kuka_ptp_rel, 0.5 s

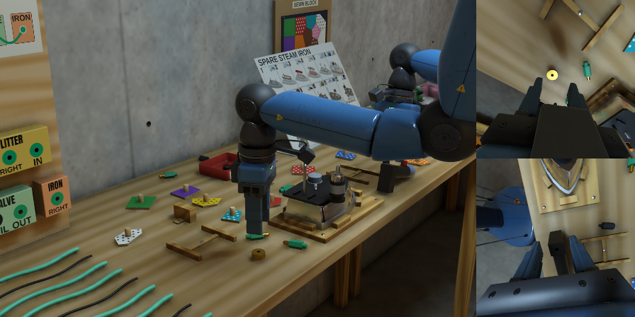R joints -12 8 92 16 -99 94, 464 -76 95, -5 26 -96, 98 17 0, 48. L joints 23 4 95 0 -98 12, 429 361 74, 0 0 -100, 57 -82 0, 46. Torso joints 845. Base. Camera -308 1007 536, 73 -60 -33, -64 -77 -2

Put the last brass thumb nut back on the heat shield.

R: PTP_REL {A1 -0.05, A2 -0.11, A3 0.21, A4 -0.02, A5 -0.05, A6 0.06}
L: PTP_REL {A1 0.98, A2 -0.33, A3 -0.14, A4 0.20, A5 0.17, A6 1.70}
